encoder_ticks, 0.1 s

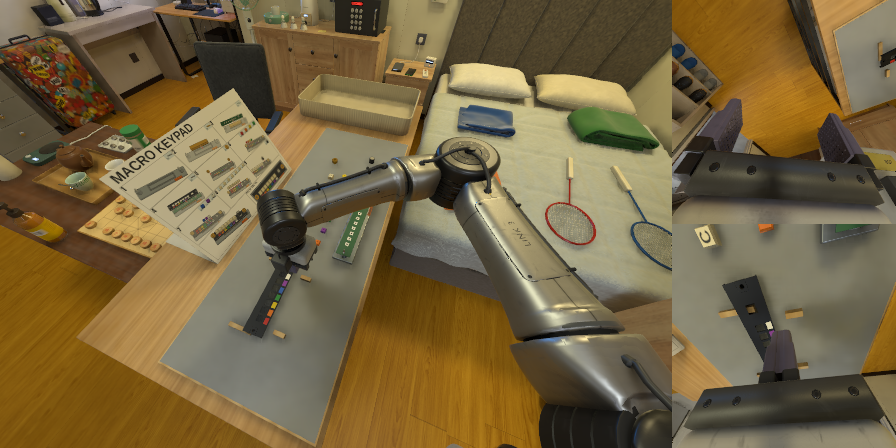R joints 91 28 -94 109 89 -86 132, 468 -69 95, 0 0 -100, -78 -63 0, 0. L joints 159 74 -129 117 118 -108 41, 351 407 337, 0 0 -100, 0 -100 0, 94. Torso joints 280. Base. Head -30 54. Camera 223 -36 570, 51 -29 -81, -50 -87 0
3082,2371,974,3289,3064,1073,3545,0,3853,2894,584,3382,3386,822,2519,94,280,0,0,2048,1710,2666

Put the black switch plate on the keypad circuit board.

3069,2349,978,3298,3022,1104,3569,40,3853,2894,585,3382,3386,821,2519,94,280,0,0,2048,1712,2665
